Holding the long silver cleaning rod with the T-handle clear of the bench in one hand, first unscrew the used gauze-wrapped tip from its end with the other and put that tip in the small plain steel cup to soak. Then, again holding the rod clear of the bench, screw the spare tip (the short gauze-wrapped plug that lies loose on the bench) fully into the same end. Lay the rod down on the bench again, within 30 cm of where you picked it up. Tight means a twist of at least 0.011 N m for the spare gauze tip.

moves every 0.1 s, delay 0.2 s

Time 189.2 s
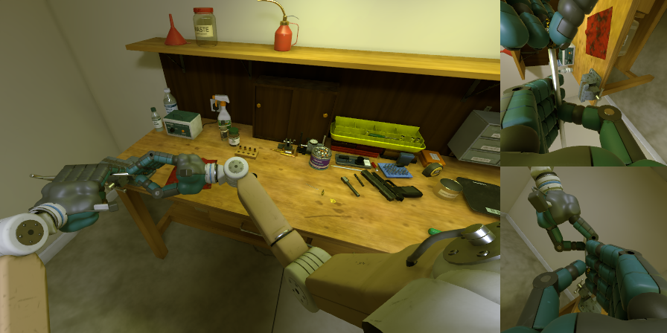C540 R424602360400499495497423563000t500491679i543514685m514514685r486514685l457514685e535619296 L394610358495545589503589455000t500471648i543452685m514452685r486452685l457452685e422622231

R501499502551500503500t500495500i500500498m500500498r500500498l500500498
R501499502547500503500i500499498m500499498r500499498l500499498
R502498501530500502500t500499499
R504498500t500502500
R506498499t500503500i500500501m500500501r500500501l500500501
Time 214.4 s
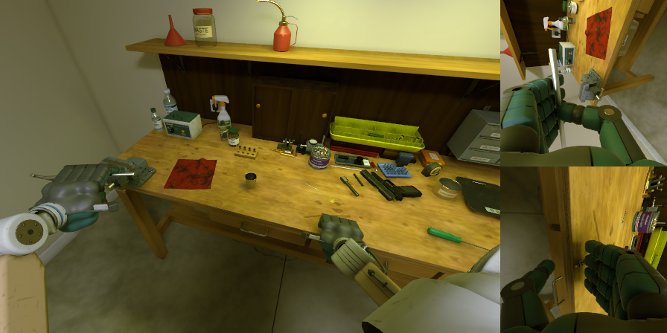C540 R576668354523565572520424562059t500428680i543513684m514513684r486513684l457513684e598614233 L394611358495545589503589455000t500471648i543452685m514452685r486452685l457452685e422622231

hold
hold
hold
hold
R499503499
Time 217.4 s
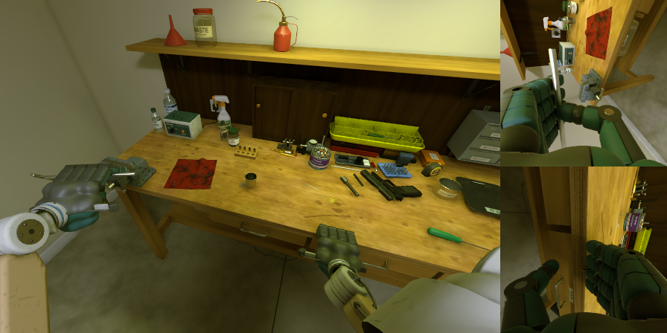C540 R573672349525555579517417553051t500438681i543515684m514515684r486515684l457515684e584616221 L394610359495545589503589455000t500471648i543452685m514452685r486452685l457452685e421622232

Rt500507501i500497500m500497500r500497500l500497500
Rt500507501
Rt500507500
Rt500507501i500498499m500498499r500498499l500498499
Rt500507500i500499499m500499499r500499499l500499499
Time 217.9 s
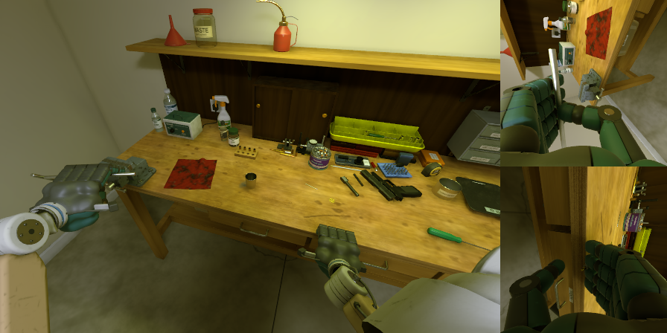C540 R573672349525555579517417553038t500449682i543513684m514513684r486513684l457513684e584616221 L394610359495545589503589455000t500471648i543452685m514452685r486452685l457452685e421622232

Rt500507500i500500499m500500499r500500499l500500499
Rt500510498i500501499m500501499r500501499l500501499
Rt500507500
R501501498t500506500i500499499m500499499r500499499l500499499
Rt500505501i500497499m500497499r500497499l500497499
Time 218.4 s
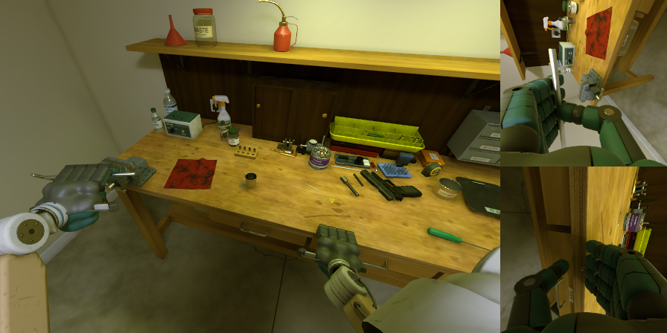C540 R573672349525555579517417553032t500457682i543514684m514514684r486514684l457514684e584616221 L394611359495545589503589455000t500471648i543452685m514452685r486452685l457452685e421622232

Rt500505501i500496500m500496500r500496500l500496500
Rt500506500i500497500m500497500r500497500l500497500
Rt500507499
Rt500507500i500497500m500497500r500497500l500497500
Rt500507500
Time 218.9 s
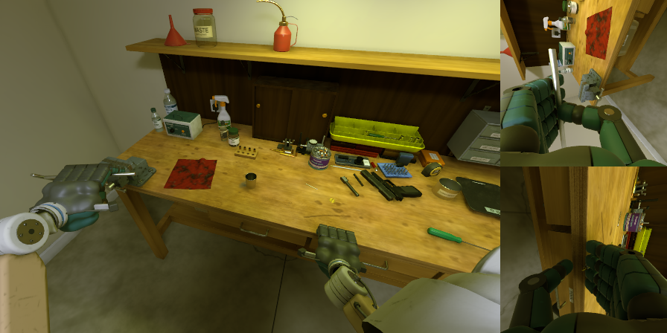C540 R573672349525555579517417553024t500465682i543514684m514514684r486514684l457514684e585616221 L394610359495545589503589455000t500471648i543452685m514452685r486452685l457452685e421622232

Rt500506500i500496499m500496499r500496499l500496499
Rt500507499
Rt500507499i500498499m500498499r500498499l500498499
Rt500507499i500500499m500500499r500500499l500500499
Rt500507499i500501499m500501499r500501499l500501499
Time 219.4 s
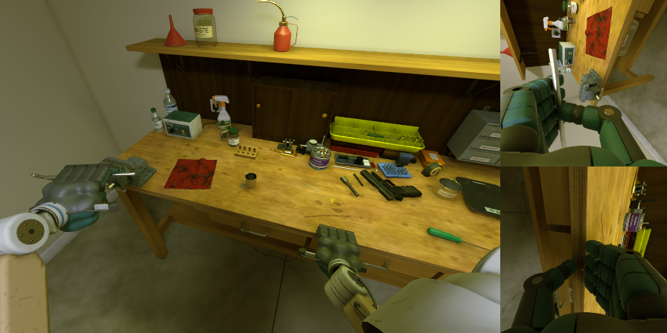C540 R573672349525555579517417553015t500473682i543513684m514513684r486513684l457513684e585616221 L394611359495545589503589455000t500471648i543452685m514452685r486452685l457452685e421622232

Rt500506499i500501499m500501499r500501499l500501499
hold
Ri500498499m500498499r500498499l500498499
Ri500496499m500496499r500496499l500496499
R500500497i500497500m500497500r500497500l500497500
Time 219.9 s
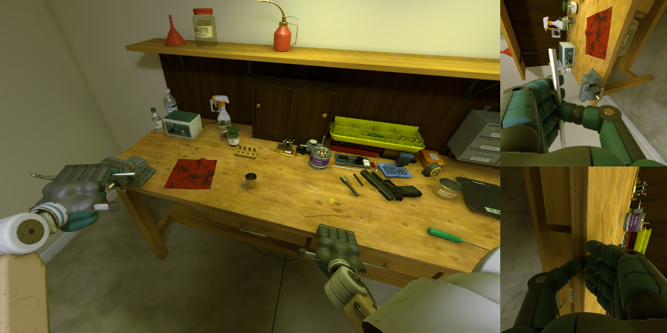C540 R573672349525555579517417553008t500481681i543515684m514515684r486515684l457515684e585616221 L394611359495545589503589455000t500471648i543452685m514452685r486452685l457452685e421622232

R500500496
R500501495i500497500m500497500r500497500l500497500
R500501495
R500501495r500496499
R500501495t500501500i500496499m500496499l500496499
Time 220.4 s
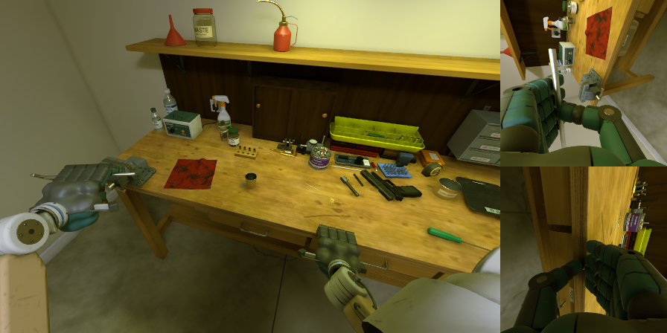C540 R573672348525555579517417553006t500483681i543515684m514515684r486515684l457515684e584616220 L394610359495545589502589455000t500471648i543452685m514452685r486452685l457452685e421622232

R500501495t500502500i500495498m500495498r500495498l500495498
R500501495i500496498m500496498r500496498l500496498
Rt500503499i500498499m500498499r500498499l500498499
R500500497t500504498i500500499m500500499r500500499l500500499
Rt500504498i500502500m500502500r500502500l500502500
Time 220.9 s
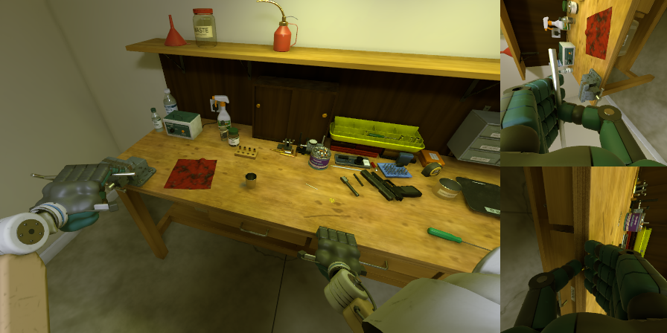C540 R573672347525555579517417553004t500483681i543512683m514512683r486512683l457512683e583616219 L394611359495545589503589455000t500471648i543452685m514452685r486452685l457452685e421622232

Ri500503500m500503500r500503500l500503500
Ri500504501m500504501r500504501l500504501
Rt500501499
Rt500499501i500500501m500500501r500500501l500500501
Rt500497501i500497500m500497500r500497500l500497500
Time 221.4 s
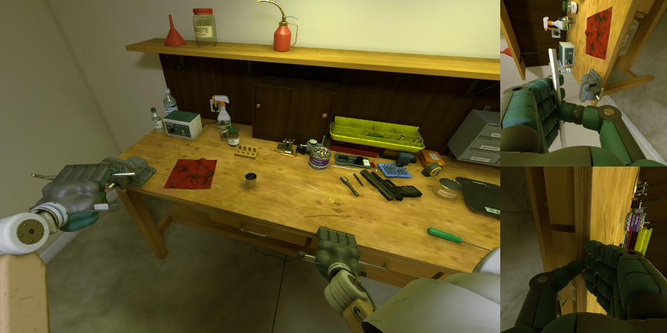C540 R573673346526556579517417553003t500486679i543515683m514515683r486515683l457515683e583616219 L394610359495545589503589455000t500471648i543452685m514452685r486452685l457452685e421622232

Rt500501500i500497500m500497500r500497500l500497500
Rt500503500i500497500m500497500r500497500l500497500
Rt500506499i500497500m500497500r500497500l500497500
Rt500505500
Rt500506499i500498499m500498499r500498499l500498499
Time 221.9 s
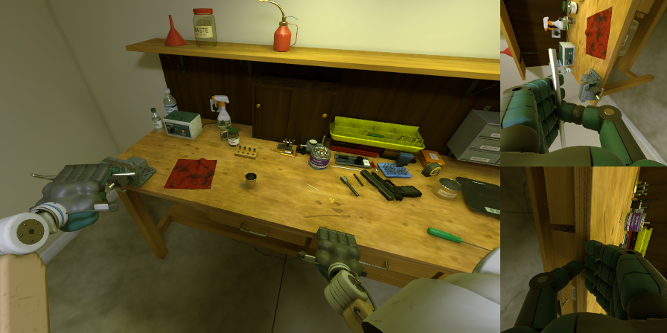C540 R573672346526556579517417553003t500485680i543514684m514514684r486514684l457514684e583616219 L394610359495545589503589455000t500471648i543452685m514452685r486452685l457452685e421622232

Ri500499499m500499499r500499499l500499499
Rt500505498i500501499m500501499r500501499l500501499
Ri500502500m500502500r500502500l500502500
Rt500503497i500502499m500502499r500502499l500502499
Rt500501498i500500499m500500499r500500499l500500499
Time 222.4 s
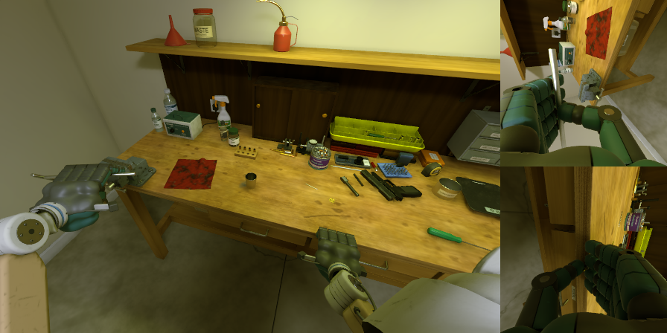C540 R573672346526556579517417553000t500488680i543513684m514514684r486514684l457513684e583616219 L394611359495545589503589455000t500471648i543452685m514452685r486452685l457452685e421622232

Rt500499498i500498499m500498499r500498499l500498499
Rt500497500i500496500m500496500r500496500l500496500
Rt500496501i500497500m500497500r500497500l500497500
Rt500496502
Rt500499502i500498500m500498500r500498500l500498500
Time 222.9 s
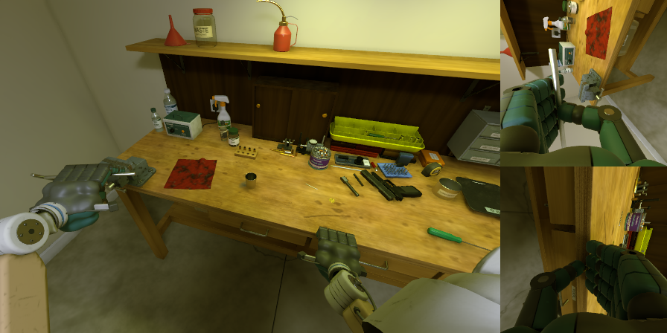C540 R573673346526556579517417553001t500488678i543515683m514515683r486515683l457515683e583616219 L394610359495545589503589455000t500471648i543452685m514452685r486452685l457452685e421622232

Rt500502501
Rt500504501
Rt500506499
Rt500508497i500499500m500499500r500499500l500499500
Rt500509496i500500499m500500499r500500499l500500499
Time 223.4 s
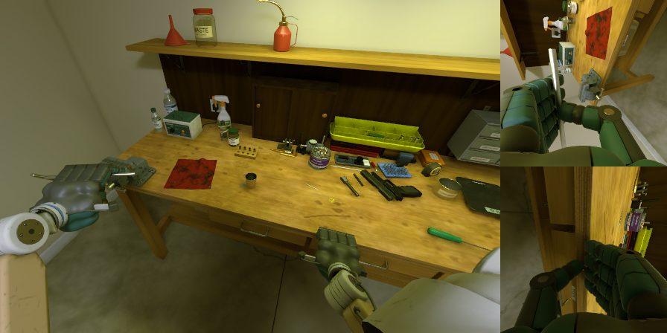C540 R573672346526556579517417553002t500485681i543513684m514513684r486513684l457513684e583616219 L394610359495545589503589455000t500471648i543452685m514452685r486452685l457452685e421622232

hold
Rt500507496i500500499m500500499r500500499l500500499
Ri500499499m500499499r500499499l500499499
Rt500503497i500498499m500497499r500497499l500498499
Rt500501498i500496499m500496499r500496499l500496499
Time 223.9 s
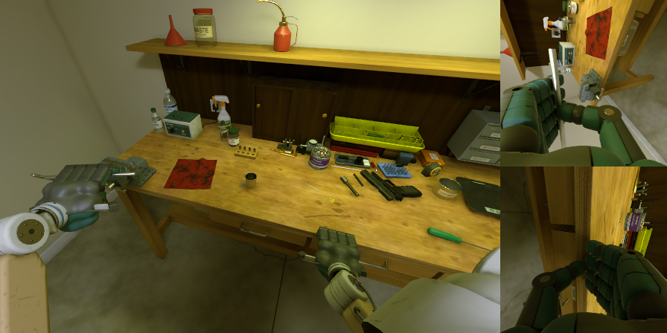C540 R573672346526556579517417553000t500490679i543515684m514515684r486515684l457515684e583616219 L394611359495545589503589455000t500471648i543452685m514452685r486452685l457452685e421622232

Rt500499500i500497500m500497500r500497500l500497500
Rt500498500
Rt500498501
Rt500498502
Rt500501502i500498500m500498500r500498500l500498500
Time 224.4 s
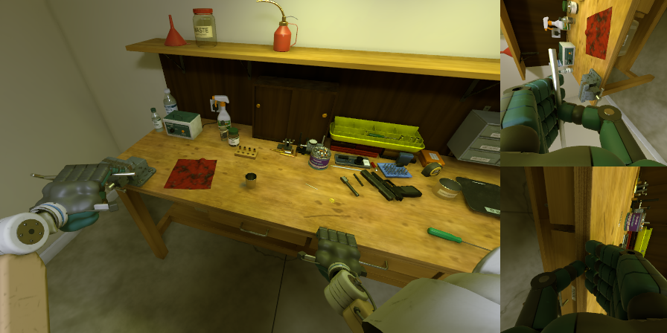C540 R573672347526556579517417553000t500489678i543514684m514514684r486514684l457514684e583616219 L394610359495545589503589455000t500471648i543452685m514452685r486452685l457452685e421622232

Rt500503501
Rt500505499i500498499m500498499r500498499l500498499
R500498498t500507498
R500494496t500508496i500500499m500500499r500500499l500500499
R499488496i500501499m500501499r500501499l500501499
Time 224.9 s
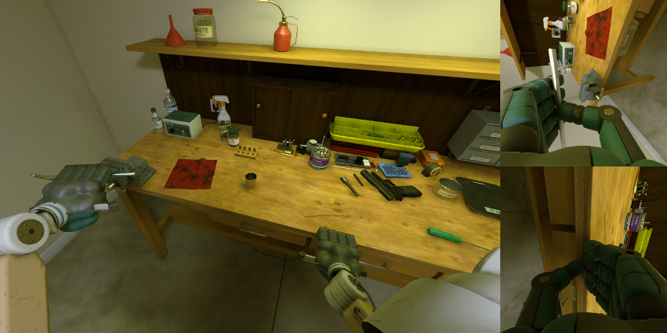C540 R573672346526556579517417553000t500487681i543513684m514513684r486513684l457513684e583616219 L394610359495545589503589455000t500471648i543452685m514452685r486452685l457452685e421622232

R499483499t500505497i500502500l500502500
R501481504t500502498m500501500r500501500
R504483513t500500498i500499500m500499500r500499500l500499500
R506486520t500498499i500498500m500498500r500498500l500498500
R507488521t500496500i500497500m500497500r500497500l500497500
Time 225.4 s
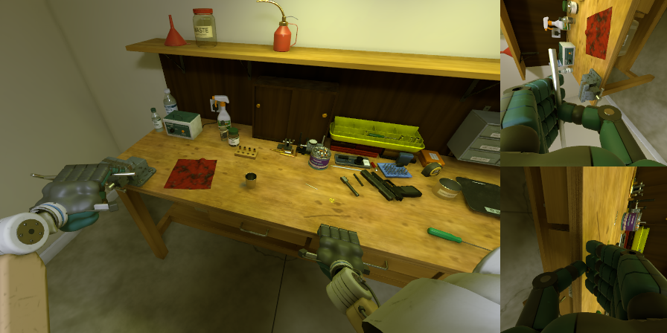C540 R573667346525556579517417553000t500492678i543515683m514515683r486515683l457515683e584615218 L394610359495545589503589455000t500471648i543452685m514452685r486452685l457452685e421622232

R507489519t500495501
R505490515500500500500t500495502i500498500m500498500r500498500l500498500
R503492510t500499502
R501495503t500503501
R500497500i500501500m500501500r500501500l500501500
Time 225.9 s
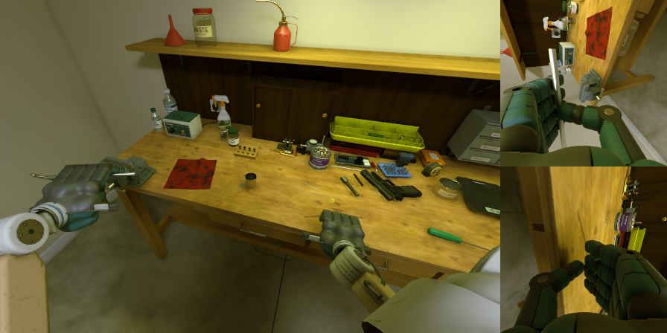C540 R576661356525556579517417553000t500487678i543513684m514513684r486513684l457513684e596614231 L394610359495545589502589455000t500471648i543452685m514452685r486452685l457452685e420622231

Rt500504500i500502500m500502500r500502500l500502500
Rt500505500i500503500m500503500r500503500l500503500
Rt500505499
Rt500505498
Ri500499499m500499499r500499499l500499499
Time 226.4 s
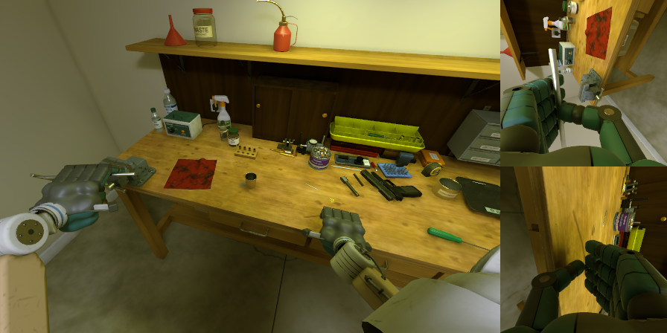C540 R577660358525556579517417553000t500488680i543514684m514514684r486514684l457514684e597614233 L394610358495545589503589455000t500471648i543452685m514452685r486452685l457452685e421622232

Rt500500498i500497499m500497499r500497499l500497499
Rt500496499i500495499m500495499r500495499l500495499
Ri500496500m500496500r500496500l500496500
Rt500496499
Rt500498500i500499501m500499501r500499501l500499501
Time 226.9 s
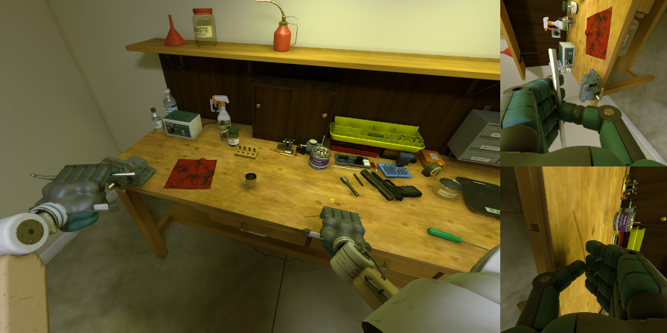C540 R577660358525556579517417553000t500490678i543514683m514514683r486514683l457514683e597614233 L394610359495545589502589455000t500471648i543452685m514452685r486452685l457452685e421622232

hold
Rt500503501i500502500m500502500r500502500l500502500
R495490499500499500500i500503500m500503500r500503500l500503500
R488477500499498500500
R476470503495494501500t500504501i500503500m500503500r500503500l500503500
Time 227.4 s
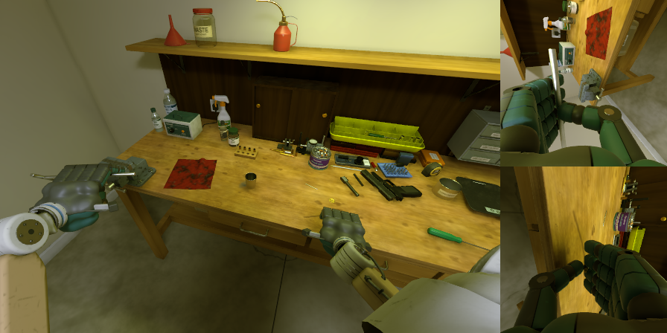C540 R577660358525556579517417553000t500486679i543512684m514512684r486512684l457512684e597614233 L394610359495545589502589455000t500471648i543452685m514452685r486452685l457452685e421622232

R461470507490488502500t500504500
R451473510487484503500i500500499m500500499r500500499l500500499
R447475510487481504500t500503499i500498499m500498499r500498499l500498499
R445476508488479505500t500501498i500496499m500496499r500496499l500496499
R444477506490479506500t500498499i500496499m500496499r500496499l500496499
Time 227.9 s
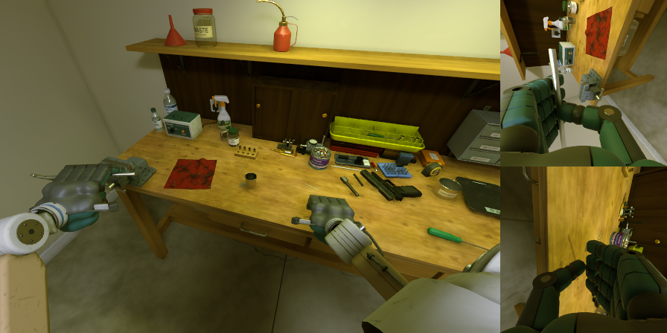C540 R561648362511566574510425565000t500490680i543516684m514516684r486516684l457516684e602615246 L395611359494545589503589455000t500471648i543452685m514452685r486452685l457452685e422622232

R443478505492479506500t500497499
R443479504494478507500t500497499i500497500m500497500r500497500l500497500
R444479503495478508500t500498499i500498501m500498501r500498501l500498501
R444479502497478508500i500499501m500499501r500499501l500499501
R443480501499478509500t500502500i500501501m500501501r500501501l500501501
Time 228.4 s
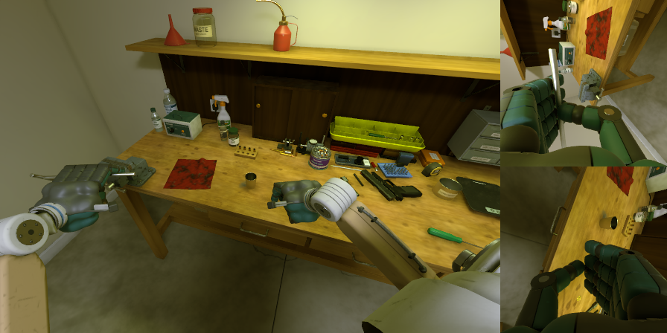C540 R530637363478577560489437576000t500488679i543512683m514512683r486512683l457512683e599616268 L394611357495545589502589455000t500471648i543452685m514452685r486452685l457452685e421623229

R443480500500478510500
R443479499501477511500
R444479498503477512500
R444480497505478513500
R444480497507478514500
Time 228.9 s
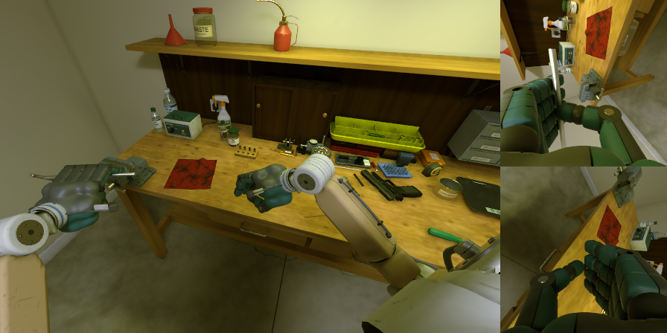C540 R499627365444571543468434568000t500488679i543512684m514512684r486512684l457512684e587618284 L394611356495545589502589455000t500471648i543452685m514452685r486452685l457452685e421623229

R446479496508479515500
R449479496509480516500
R453480495510481517500
R456480494511482518500
R460481494512484519500
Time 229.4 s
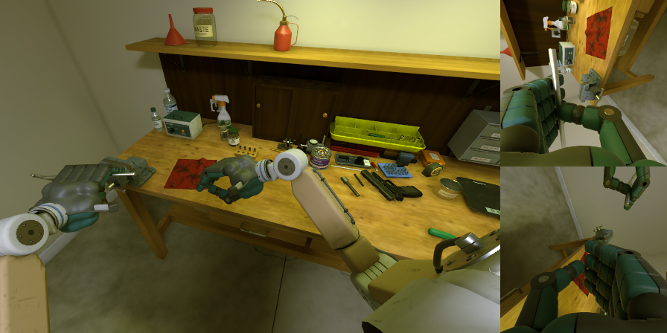C540 R469617363416549522464418544000t500488679i543513684m514513684r486513684l457513684e571621290 L395611356495545589502589455000t500471648i543452685m514452685r486452685l457452685e422623229

R463481495512486520500
R466481495513487520500
R467482495514489520500
R468486495513492515500
R471492496510496508500
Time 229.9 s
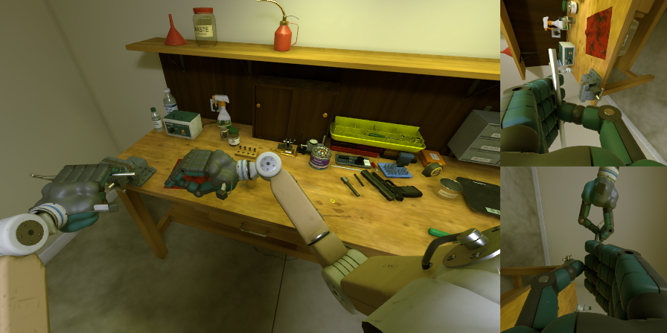C540 R447607361401514501486402515000t500488679i543513684m514513684r486513684l457513684e556622293 L395611356495545589502589455000t500471648i543452685m514452685r486452685l457452685e422623229

R475496497508499503500
R480498497506500501500
R488498498504500500500
R496498499
hold
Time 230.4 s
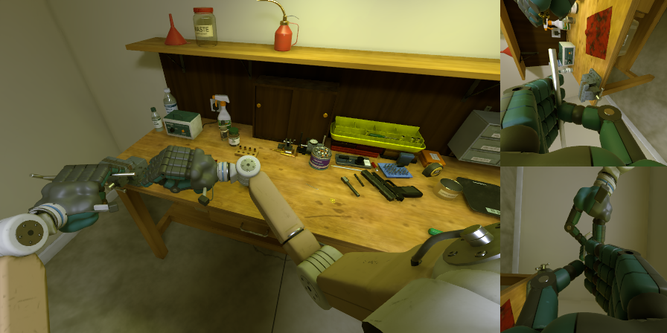C540 R432603359400499494501400496000t500488679i543513684m514513684r486513684l457513684e542621295 L395611356495545589502589455000t500471648i543452685m514452685r486452685l457452685e422623229

hold
hold
hold
hold
R502499499
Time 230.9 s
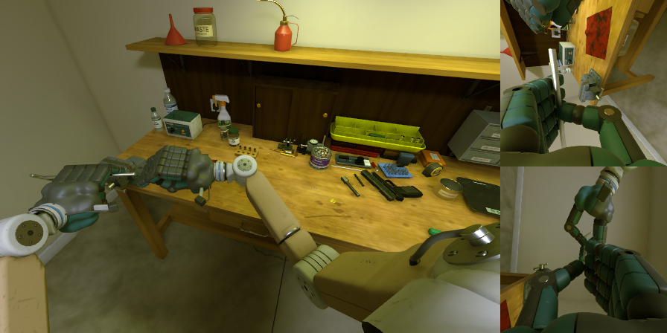C540 R431603359400500494501400494000t500488679i543513684m514513684r486513684l457513684e541620295 L395611356495545589502589455000t500471648i543452685m514452685r486452685l457452685e422623229

hold
hold
hold
R500498499519500502500
R499498501539500503500
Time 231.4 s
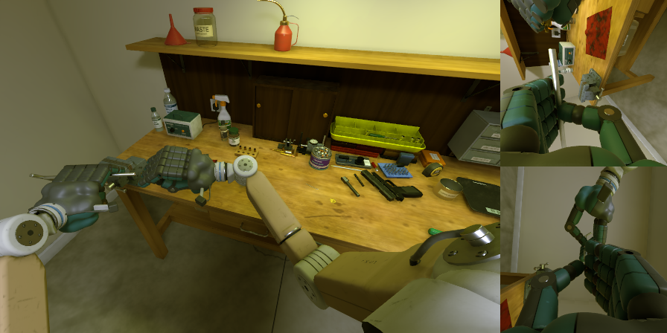C540 R431603360400500494500400494000t500488679i543513684m514513684r486513684l457513684e541620295 L395611356495545589502589455000t500471648i543452685m514452685r486452685l457452685e422623229

R498497501546500503500
R498497501546500503500
R497497501546500503500
R498496500546501503500
R498496500546501504500
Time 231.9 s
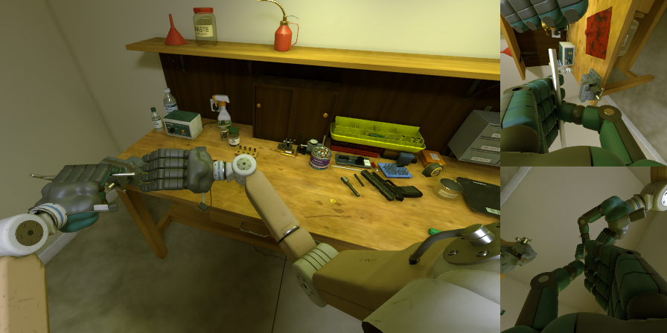C540 R430603360400500494504424435000t500488679i543513684m514513684r486513684l457513684e541620296 L395611356495545589502589455000t500471648i543452685m514452685r486452685l457452685e422623229

R498496499543500503500
R498497499533500502500
R499498499520500501500
R500499499510500501500
R500498499
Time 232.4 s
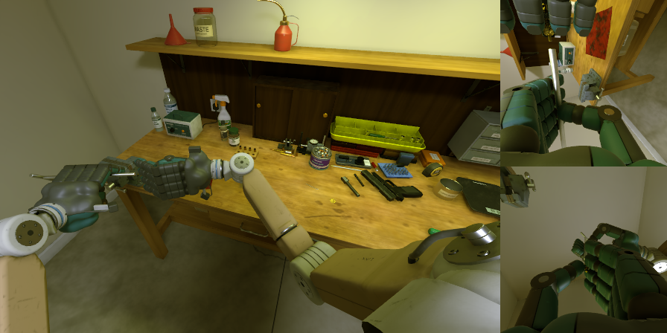C540 R429602361400500494506493400000t500488679i543513684m514513684r486513684l457513684e539619296 L395611356495545589502589455000t500471648i543452685m514452685r486452685l457452685e422623229

hold
hold
R500498499
R499498500
R498498500
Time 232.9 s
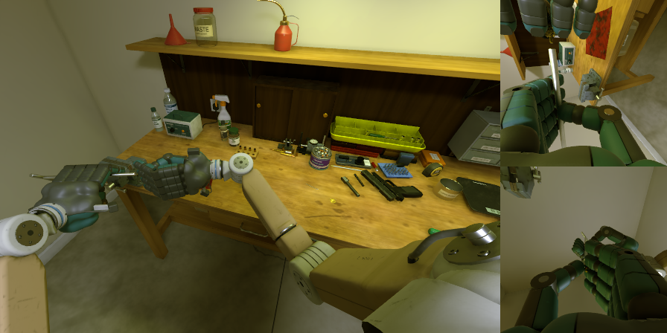C540 R428602361400499494506502400000t500488679i543513684m514513684r486513684l457513684e539619296 L395611356495545589502589455000t500471648i543452685m514452685r486452685l457452685e422623229

hold
hold
hold
R500498498
hold
